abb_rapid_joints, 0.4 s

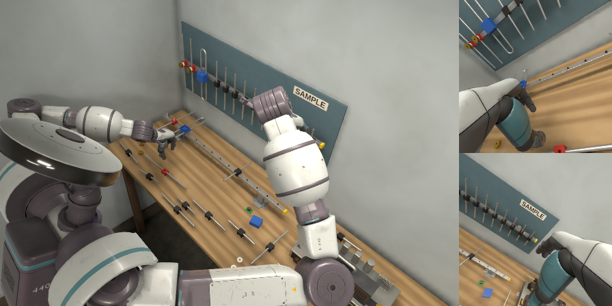R joints 108 40 -47 113 63 -111 55, 687 -157 508, 0 0 -100, 100 0 0, 119, tips 21 -14 152, 30 130 154, 6 130 155. L joints 68 81 -61 124 34 -66 75, 620 437 105, 6 4 -100, -94 -35 -7, 31, tips 21 -23 153, 22 -94 155, 9 -54 92. Torso joints 468. Base. Camera 10 -599 1211, 51 52 -68, 74 -68 4
T_ROB_R: MoveAbsJ [107.7,40.2,-46.6,112.6,63.3,-111.4,54.6], vmax, fine, tool0;
T_ROB_R: g_MoveTo 119.0;
T_ROB_R: Set_thumb [21.3,-13.6,151.9];
T_ROB_R: Set_index [29.9,129.6,153.6];
T_ROB_R: Set_middle [5.7,130.2,154.5];
T_ROB_L: MoveAbsJ [68.3,80.7,-61.5,124.2,34.4,-65.9,75.4], vmax, fine, tool0;
T_ROB_L: g_MoveTo 30.6;
T_ROB_L: Set_thumb [21.4,-22.8,153.0];
T_ROB_L: Set_index [21.8,-93.6,154.8];
T_ROB_L: Set_middle [8.5,-54.1,92.5];
Set_torso [468.4];
Set_base [0.0,0.0,0.0];

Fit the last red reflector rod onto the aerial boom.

T_ROB_R: MoveAbsJ [107.7,40.1,-46.7,112.5,63.3,-111.4,54.6], vmax, fine, tool0;
T_ROB_R: Set_thumb [21.2,-13.5,151.9];
T_ROB_L: MoveAbsJ [63.1,85.0,-64.3,126.3,31.4,-49.8,67.4], vmax, fine, tool0;
T_ROB_L: g_MoveTo 30.4;
T_ROB_L: Set_thumb [21.5,-22.9,153.0];
T_ROB_L: Set_index [22.0,-93.6,154.1];
T_ROB_L: Set_middle [8.5,-54.0,92.2];
Set_base [-0.1,0.0,0.0];
